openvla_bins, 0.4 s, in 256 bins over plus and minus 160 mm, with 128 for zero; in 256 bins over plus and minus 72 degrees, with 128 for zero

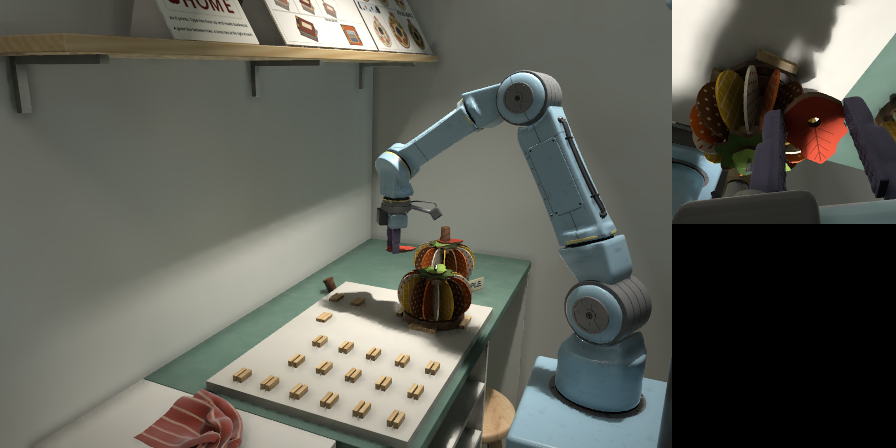R 138 55 1352, 0 96 26, -15 -26 95, 39. Base. Camera 581, 0 -97 -26

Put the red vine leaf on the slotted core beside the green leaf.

183 136 107 128 179 142 106 128 128 128
